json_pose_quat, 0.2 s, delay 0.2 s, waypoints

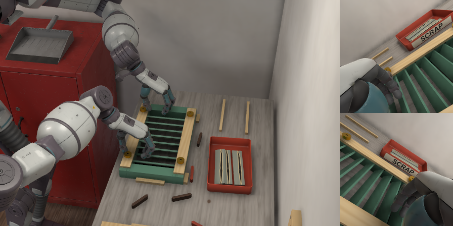R 584 -58 61, -1 0 -100, 100 7 -1, 48, tips 22 21 154, 34 89 155, 9 90 155. L 595 188 66, 1 0 -100, -100 -7 -1, 41, tips 20 -28 153, 34 -89 154, 9 -89 155. Base. Camera 986 -1156 1167, -19 76 -63, 97 24 -1
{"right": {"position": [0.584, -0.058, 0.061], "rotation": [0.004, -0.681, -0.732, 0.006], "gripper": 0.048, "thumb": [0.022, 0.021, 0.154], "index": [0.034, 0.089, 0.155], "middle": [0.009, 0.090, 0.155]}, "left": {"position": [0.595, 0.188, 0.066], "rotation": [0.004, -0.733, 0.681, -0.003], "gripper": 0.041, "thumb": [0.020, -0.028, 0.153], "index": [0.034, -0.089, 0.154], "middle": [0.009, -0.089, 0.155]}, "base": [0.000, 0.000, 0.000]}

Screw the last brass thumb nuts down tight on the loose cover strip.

{"right": {"position": [0.574, -0.054, 0.078], "rotation": [-0.002, -0.683, -0.731, -0.002], "gripper": 0.011, "thumb": [0.026, 0.060, 0.144], "index": [0.033, 0.090, 0.154]}, "left": {"position": [0.595, 0.188, 0.079], "rotation": [0.001, -0.732, 0.682, -0.007], "gripper": 0.058, "thumb": [0.018, -0.011, 0.154]}}
